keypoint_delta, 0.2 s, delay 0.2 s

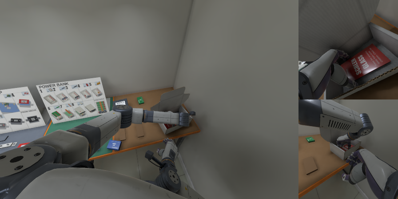R 73 591 200, -26 86 45, 68 -17 71, 40, tips 15 20 124, 21 74 125, 4 74 125, -12 75 122, -27 77 109. L 151 663 400, -1 100 0, 41 0 -91, 89, tips 15 5 124, 24 -99 125, 6 -99 125, -10 -40 66, -22 -39 60. Base. Camera 692, 0 72 69, 100 0 0

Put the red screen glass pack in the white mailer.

R500500500503499503497501497t500500500i500500500m500500500r500500500l500500500 L497445498502499494497500506t500504499i500496500m500494500r500500500l500500500 B500500500
